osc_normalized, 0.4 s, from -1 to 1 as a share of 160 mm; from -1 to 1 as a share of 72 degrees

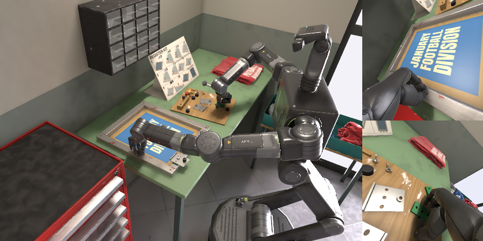R 316 -449 10, 0 0 -100, -37 -93 0, 23, tips 16 20 106, 16 74 107, 6 44 75, -10 40 66, -21 39 60. L 653 94 40, -7 15 -99, -49 86 16, 0, tips 12 -44 123, 21 -45 123, 5 -49 124, -12 -51 122, -28 -88 110. Base. Camera 336 986 975, 12 -78 -61, -98 -19 5

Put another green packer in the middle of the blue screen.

[-0.002, 0.003, -0.044, 0.000, 0.000, 0.000, 0.49, 0.000, 0.000, 0.000, 0.001, 0.000, 0.011, 0.000, 0.000, 0.000, 0.000, 0.000, 0.000, 0.000, 0.000, 0.000, 0.000, 0.000, 0.000, 0.000, 0.000, 0.000, 0.99, 0.000, 0.000, 0.000, 0.000, 0.000, 0.000, 0.000, 0.000, 0.000, 0.000, 0.000, 0.000, 0.000, 0.000, 0.000, 0.000, 0.000, 0.000]
